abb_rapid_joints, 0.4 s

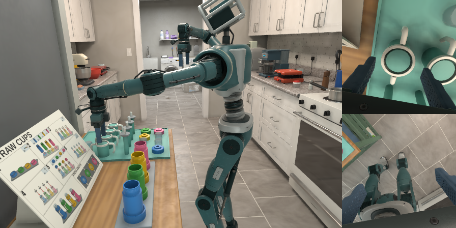R joints 128 46 -92 121 -54 98 -104, 316 -156 371, 0 0 -100, 0 -100 0, 110. L joints 83 63 -94 71 -90 79 33, 503 474 100, 0 0 -100, 42 -91 0, 72. Torso joints 472. Base. Camera -205 1281 522, 38 -87 -30, -92 -39 -3
T_ROB_R: MoveAbsJ [127.7,46.4,-92.2,120.7,-54.5,97.9,-103.6], vmax, fine, tool0;
T_ROB_R: g_MoveTo 110.0;
T_ROB_L: MoveAbsJ [82.6,62.8,-93.9,70.8,-90.0,78.8,33.3], vmax, fine, tool0;
T_ROB_L: g_MoveTo 72.3;
Set_torso [472.0];
Set_base [0.0,0.0,0.0];

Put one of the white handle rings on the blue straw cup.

T_ROB_L: MoveAbsJ [80.2,61.9,-94.2,69.3,-90.0,76.2,32.7], vmax, fine, tool0;
